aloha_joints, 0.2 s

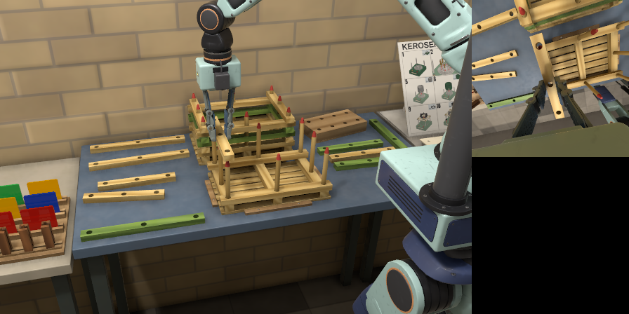R joints -50 40 1 86 -1 54 52, 381 436 185, 0 0 -100, 0 -100 0, 23. Torso joints 399. Base. Camera -641 627 726, 84 -19 -51, -22 -97 -1
[-0.876, 0.706, 0.024, 1.503, -0.016, 0.937, 0.900, 0.17, 0.399, 0.000, 0.000, 0.000]

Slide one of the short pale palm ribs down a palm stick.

[-0.879, 0.718, 0.024, 1.525, -0.018, 0.892, 0.904, 0.00, 0.399, 0.000, 0.000, 0.000]
